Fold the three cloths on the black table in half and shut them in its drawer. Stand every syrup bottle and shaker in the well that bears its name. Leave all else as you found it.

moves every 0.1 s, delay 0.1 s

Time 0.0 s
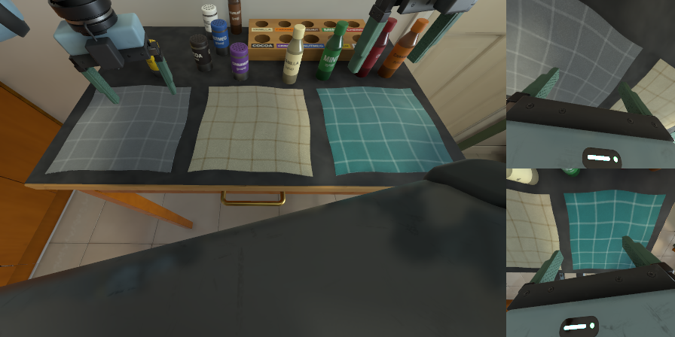C564 R556548324500600501597500524110e614487274 L439566325500600500597499524110e390523266 E486563

hold
E508496
E528487
E557474
E589459
E618446
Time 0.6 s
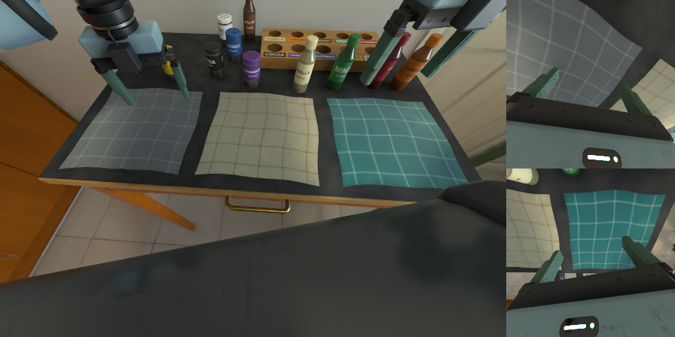C562 R565549317500600501599500514110e618488262 L448567330500600500599499514110e394524276 E492561

E641436
E655429
E659427
E654429
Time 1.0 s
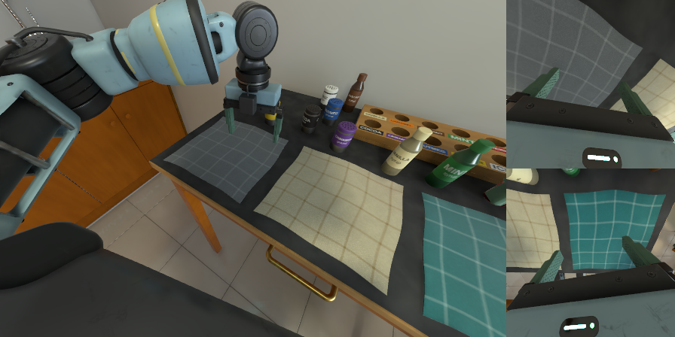C547 R600554265501600500592500460110e615493190 L508572338501600500591499460110e433529321 E524546

E640436
E617446
E587460
E553475
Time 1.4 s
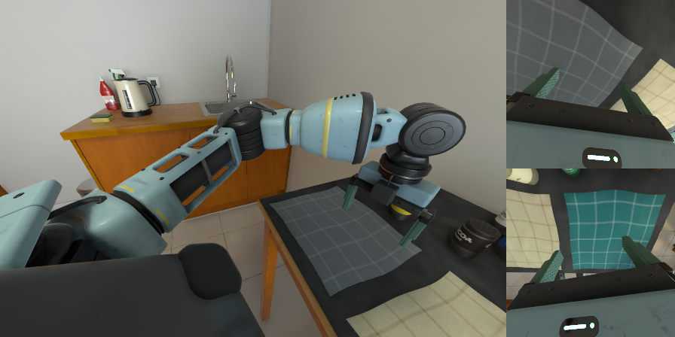C531 R602560196501600500550500414110e570500126 L570578309501600500550499414110e499535339 E559530

hold
hold
hold
hold
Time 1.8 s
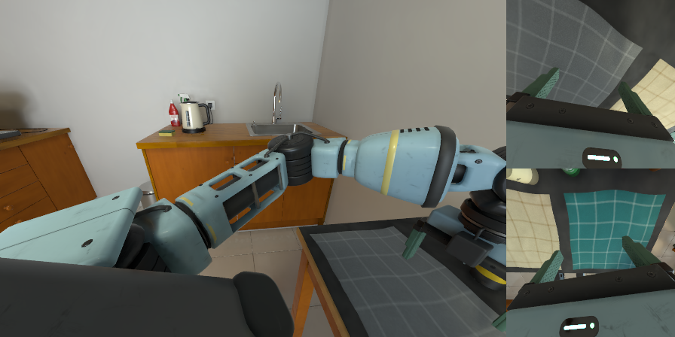C526 R595562178501600500534500406110e550502115 L584581294501600500534499406110e520537337 E570525

hold
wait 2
B495502497
B484505491
B472509485
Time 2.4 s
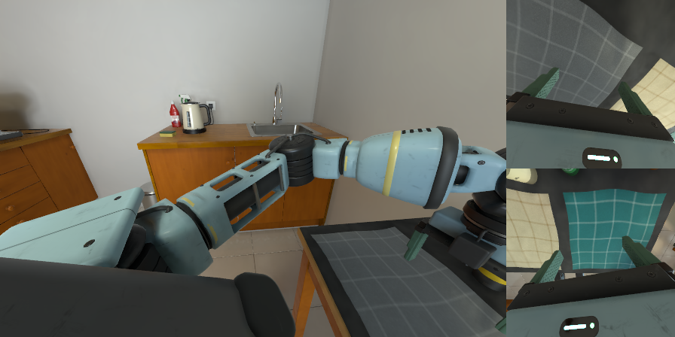C526 R594563177500600500533500406110e550502115 L584581294500600500533500406110e520537337 E570525

B461512479
B452515474
B445518470
B441520468
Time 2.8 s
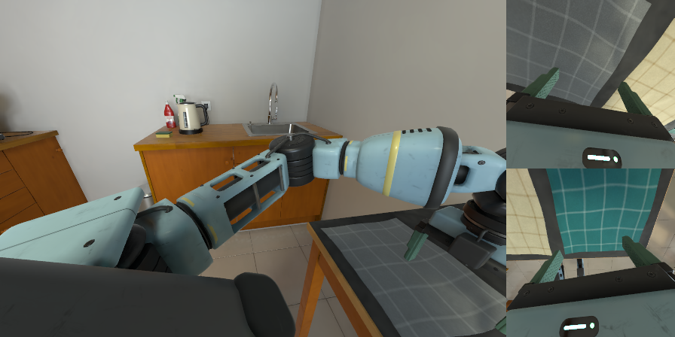C526 R594563177500600500533500406110e554502116 L584581294500600500533500406110e522537338 E570525

B439521467
B439520467
B442519468
B448517471
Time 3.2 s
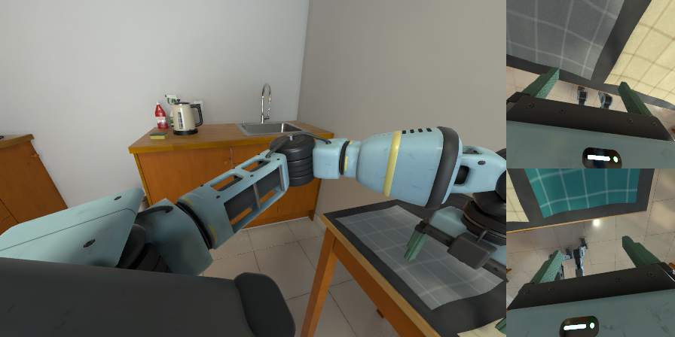C526 R594562177501600500533500406110e555502116 L584581294500600500533499406110e522537338 E570525

B457514476
B466511482
B477507488
B489503494
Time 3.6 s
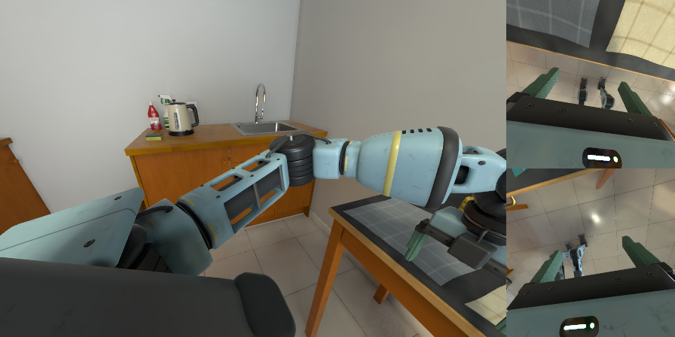C526 R594562177501600500533500406110e552502115 L584580294501600500533499406110e522537337 E570525

hold
hold
hold
hold
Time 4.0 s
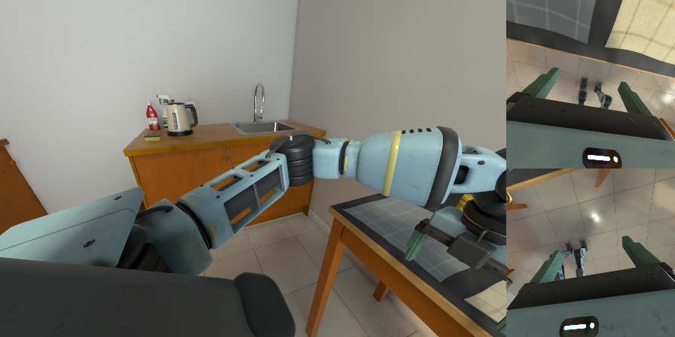C526 R594563177501600500533500406110e549502114 L584581294500600500533499406110e520537337 E570525

hold
hold
hold
E496501
E480505
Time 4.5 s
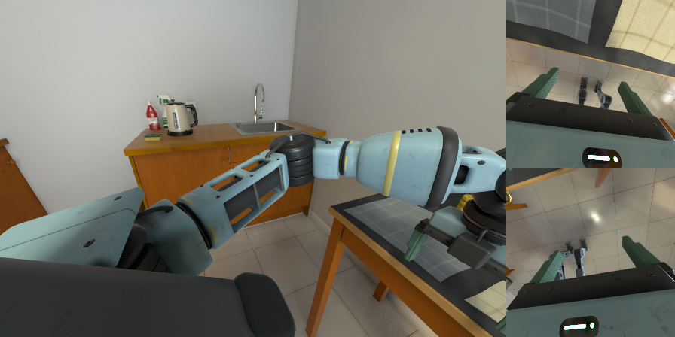C526 R594563177501600500533500406110e550502114 L584581294501600500533499406110e520537337 E570525

E452512
E418520
E387528
E364533
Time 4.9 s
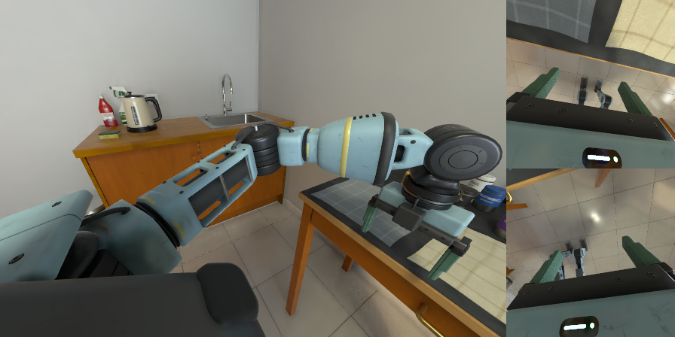C529 R603561200501600500554500416110e574500129 L567579312501600500553499415110e495536339 E557528

E352536
E351536
E362534
E383528
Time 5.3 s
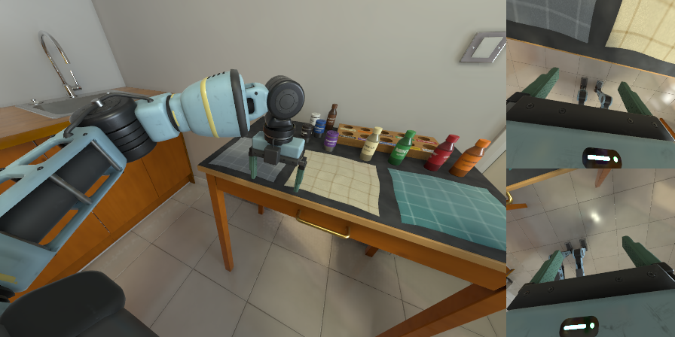C538 R598558268501600500593500463110e616497193 L504576337501600500593499463110e430532317 E522537

E414521
hold
hold
hold
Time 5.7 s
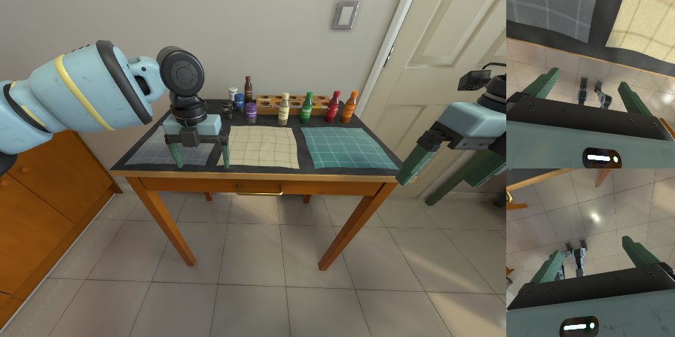C543 R578556301500600501600500498110e621495238 L465574333501600500600499498110e402530288 E501542

hold
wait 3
B499500500
B490500500
B475500500
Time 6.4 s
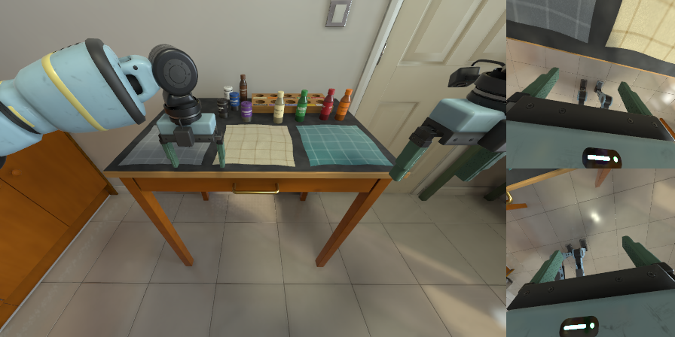C543 R577556302500600500600500499110e621495239 L463574332501600500600499499110e402530287 E500542

B460500500
B450500500
B446500500
B450500500
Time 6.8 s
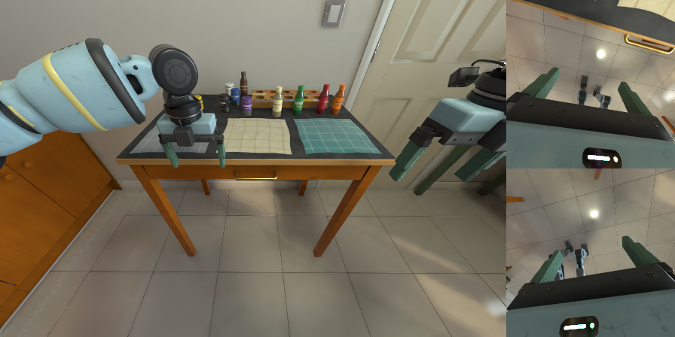C543 R577556302500600501600500499110e621495243 L463574332501600500600499499110e402530290 E500542

B461500500
B476500500
hold
hold
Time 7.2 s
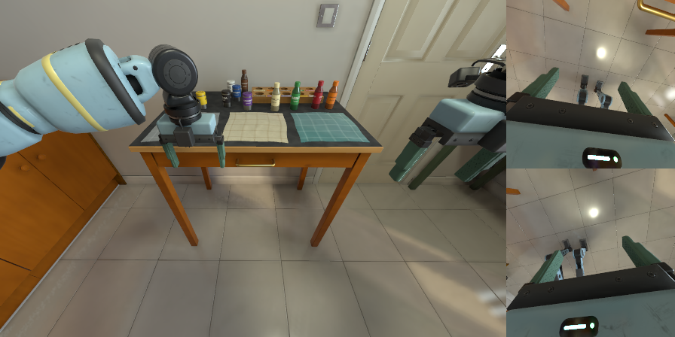C543 R577555303500600501600500499110e621495241 L463573332501600501600499499110e401530288 E500542

hold
hold
hold
hold
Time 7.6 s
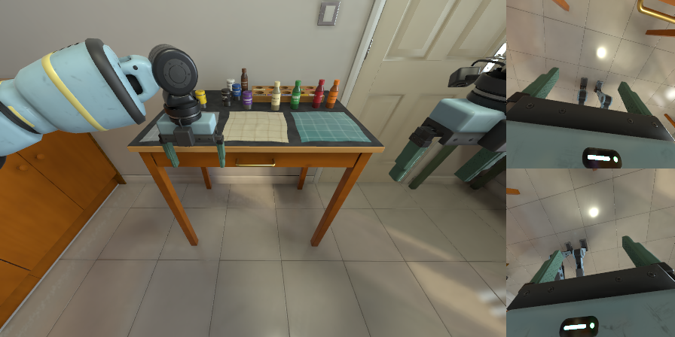C543 R577556302500600501600500499110e621495239 L463574332501600500600499499110e402530287 E500542

hold
hold
R501500500
R503500500501501500500
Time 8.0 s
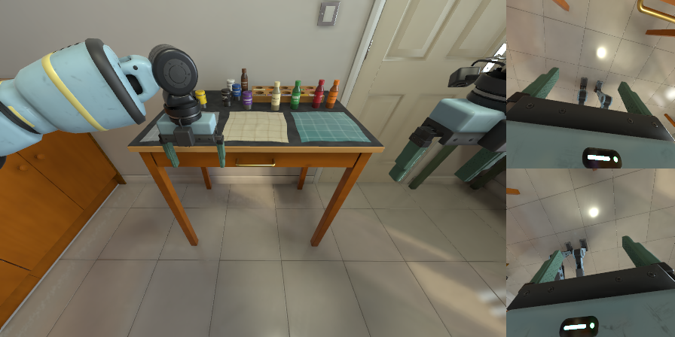C543 R577556302500600501600500499110e621495239 L463574332501600500600499499110e402530287 E500542

R508501501
R513501502502502500500
R518502502504503500500e508505489
R522503502505504500500e510506485
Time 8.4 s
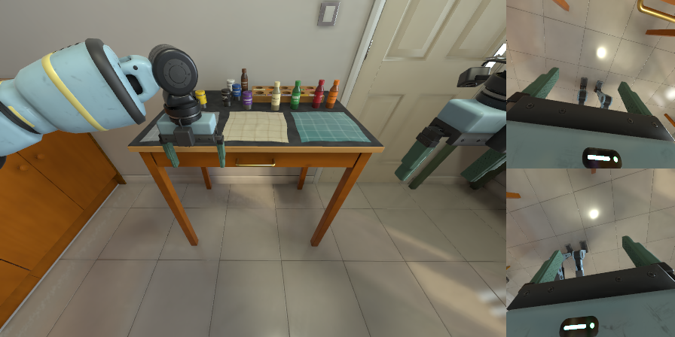C543 R581556303500600503600500497110e622496238 L463574332501600500600499499110e402530287 E500542

R525504502505505501500e512508484
R529505502505505501500e515512483
R532508502506505501500e516516481
R533511501507505501500e517520480
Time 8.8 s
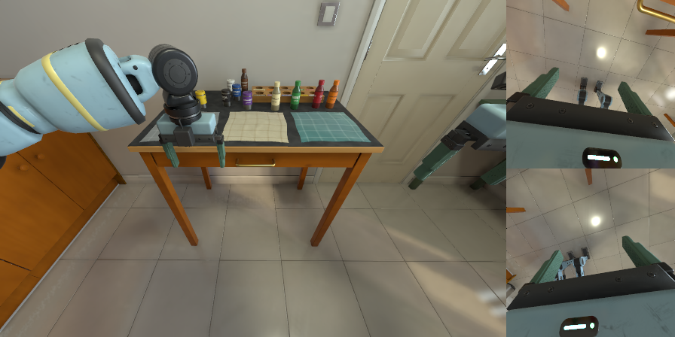C543 R592558304500599511599502490110e628500231 L463574332501600500600499499110e402530287 E500542

R533514501507505501500e517522480
R532517500507505501500e516525482
R529521501506505502500e517530481
R525525501506503503500e516535484
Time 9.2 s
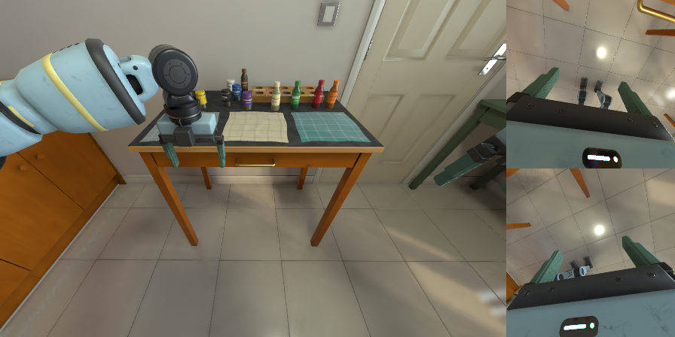C543 R606565304498598521598505483110e635510222 L463574332501600500600499499110e401530287 E500542

R520529503507502503500e514537486
R513532505507501503500
R506535508507499503500
R496536512507496503500e508547500
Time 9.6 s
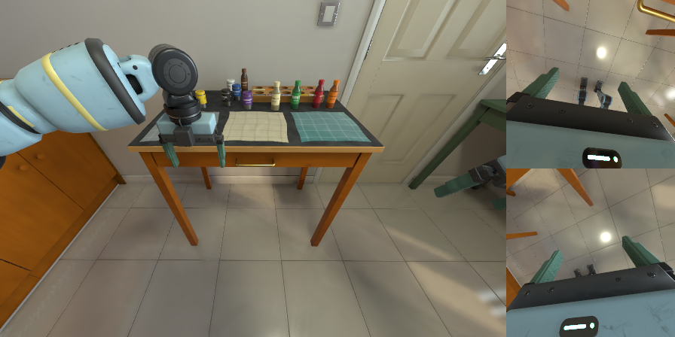C543 R614577306494595531598512482110e641526216 L463574332501600500600499499110e401530287 E500542

R486536515508494503500e505549506
R476535518508493503500e501548512
R466531522509491503500e497544518
R458527525509488502500e494543522
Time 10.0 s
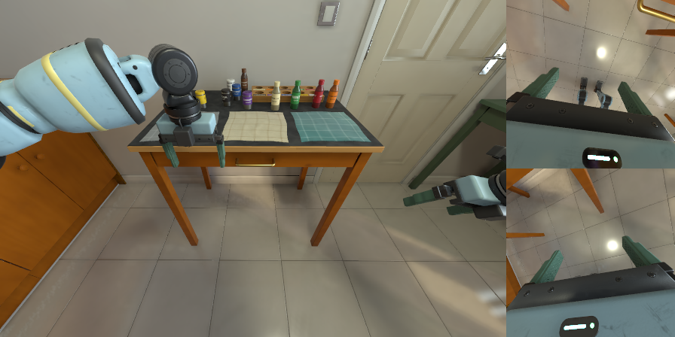C543 R606593313486590541598518493110e643546218 L463573332501600500600499499110e401530287 E500542

R454524526510485499500e490539527
R452520527511483496500e487533531
R453516528512482492500e486526533
R454513527513480489500e484521534
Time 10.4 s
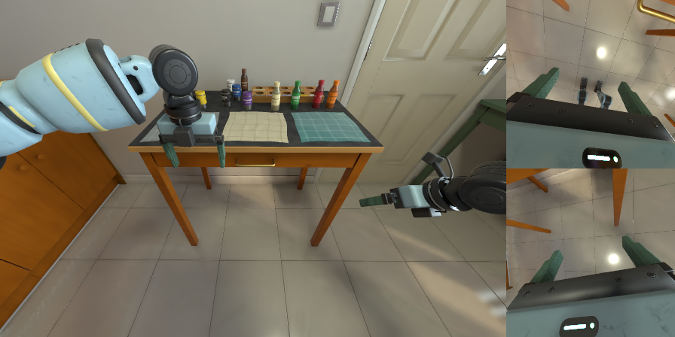C543 R586603325478584550597514518110e639563230 L463574332500600500600500499110e402530287 E500542

R453509527514479487500e483515534
R452505525515478485500e480512535
R451501523515478484500e479509535
R450498521515478484500e478505535
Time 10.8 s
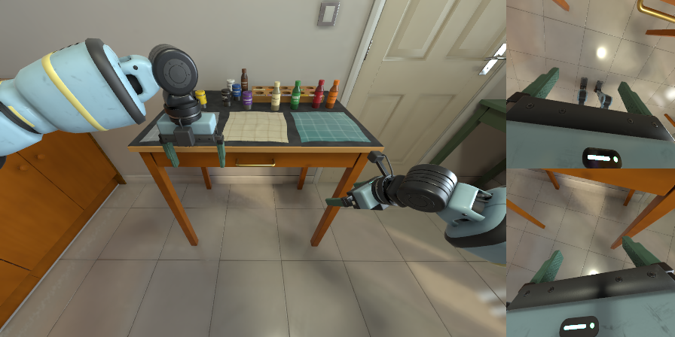C543 R566606336478577560586487549110e632571245 L463574332501600500600499499110e402530287 E500542

R450494519516479484500e478500534
R452492515516480483500e479497531
R453490512516480483500e479494529
R455489510516481484500e479492527
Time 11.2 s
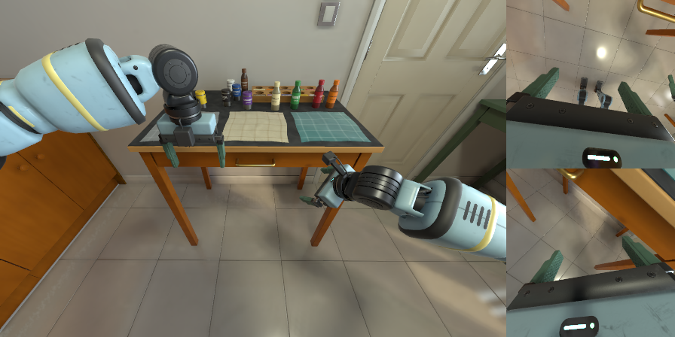C543 R545604344476568569560454565110e622572260 L463574332501600500600499499110e402530287 E500542

R458489508515483485500e481491524
R462489505514484486500e481490522
R465489503514485487500e483490519
R469490501513487488500e484490516
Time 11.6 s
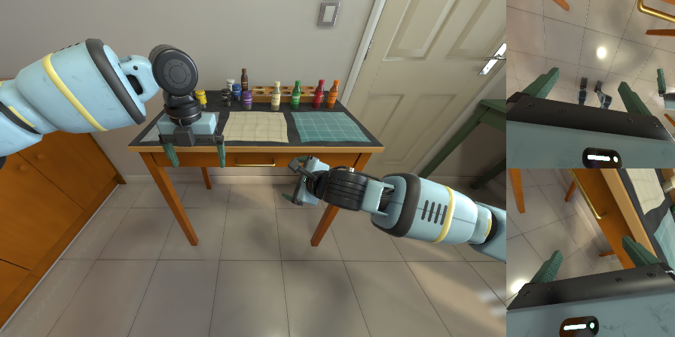C543 R527599347472558577530429564110e613567271 L463574332501600500600499499110e402530287 E500542

R474492500511489489500e485490514
R478492500509490491500e488491511
R482494500508492492500e490493509
R486495500507494494500e492493507
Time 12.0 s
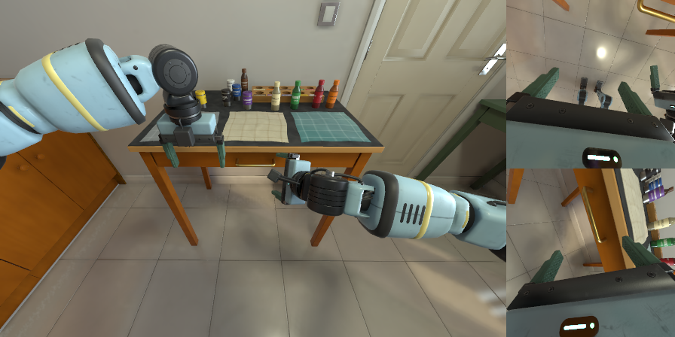C543 R516595347467550580508417555110e607563277 L463574332501600500600499499110e402530287 E500542

R490497499504496496500
R494498500502498498500
R498500500501499499500
hold
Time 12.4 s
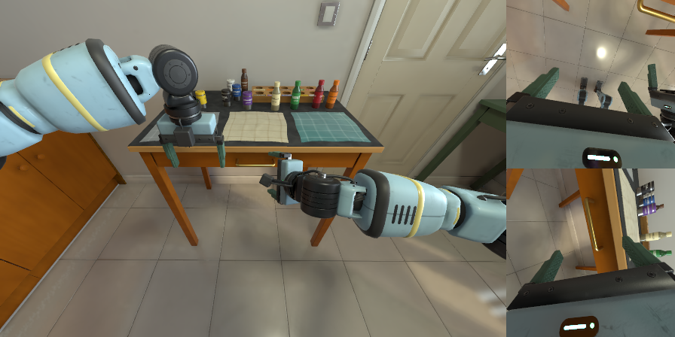C543 R512594347466547581500413550110e604561280 L463574332501600500600499499110e402530287 E500542

hold
R499501503500500500490
R497503508500500500468
R494506513
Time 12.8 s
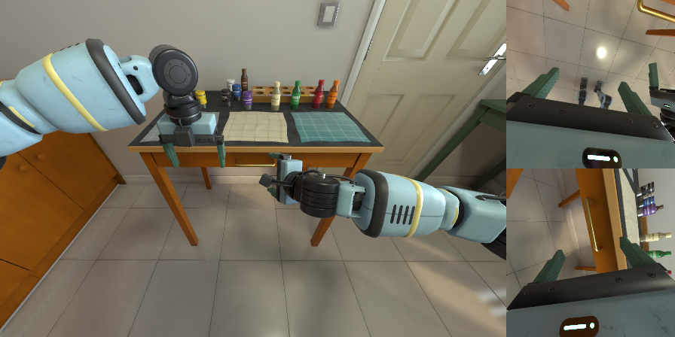C543 R512594348466547582500413550094e604562280 L463574332501600500600499499110e402530287 E500542

R492508517500500500470
R491509518
R491508518500500501477
R492508519
